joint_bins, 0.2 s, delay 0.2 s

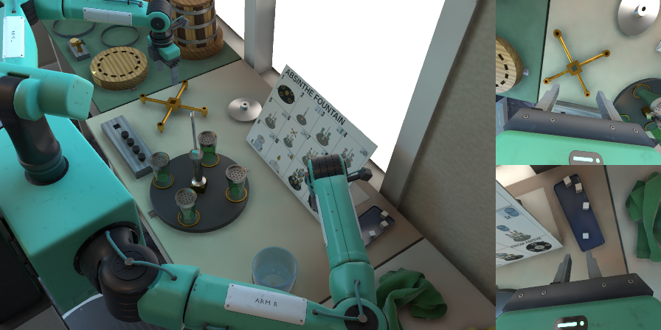R joints 85 53 -88 109 -106 85 -111, 598 -278 116, 21 -6 -97, -22 -97 1, 28. L joints 119 65 -122 106 100 -82 37, 545 399 171, 0 0 -100, 0 -100 0, 74. Torso joints 587. Base. Camera -41 -707 1174, 42 50 -76, 78 -63 1

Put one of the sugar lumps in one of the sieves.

122 128 126 126 118 122 134 66 128 128 128 128 128 128 128 171 128 128 128 128
